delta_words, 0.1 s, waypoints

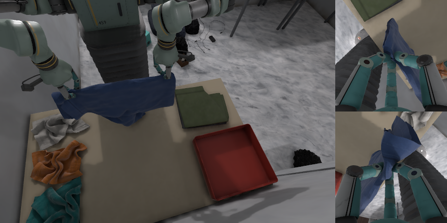R -332 539 342, 0 100 1, -28 0 96, 5, tips 0 -18 145, 7 1 147, -7 -1 147. L 15 538 439, 0 100 0, 26 0 -97, 1, tips 0 15 145, 5 -3 146, -4 -1 147. Base. Camera 897, 4 90 44, 100 -5 0

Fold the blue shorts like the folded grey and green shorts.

R left 4 down 1 away 6 cw 1 open 23t500520489i467485471m535484469 L right 4 down 1 away 8 ccw 1 tipright 1 open 29t500477485i471517473m533517469 B500500500
